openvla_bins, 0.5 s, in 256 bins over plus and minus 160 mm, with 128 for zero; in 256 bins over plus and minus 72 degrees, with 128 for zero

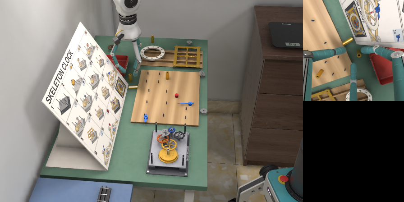R -74 -114 1498, 2 77 64, -52 -54 66, 40, tips 0 -26 199, 23 13 199, -23 13 200. Base. Camera 946, -2 -76 -65

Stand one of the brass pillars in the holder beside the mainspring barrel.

125 129 138 128 129 128 58 128 128 128 128 128 128 128 128 128 128 128 128
